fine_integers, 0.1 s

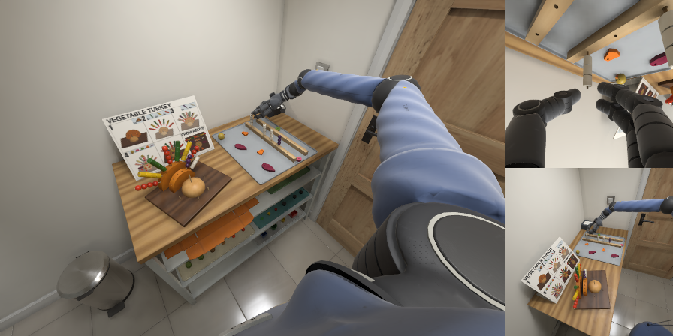R 1004 -601 132, 52 63 -57, -76 64 2, 25, tips 0 -24 177, 15 23 178, -15 23 178. Base. Camera 128 -52 665, 62 -37 -70, -51 -86 0
100398,-60051,13168,-9314,20251,5050,2475,0,-2441,17659,1517,2282,17797,-1517,2285,17780,0,0,0

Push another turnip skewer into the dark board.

100976,-60799,12745,-9419,20284,4909,2482,0,-2437,17664,1517,2316,17809,-1517,2279,17785,3,-3,3
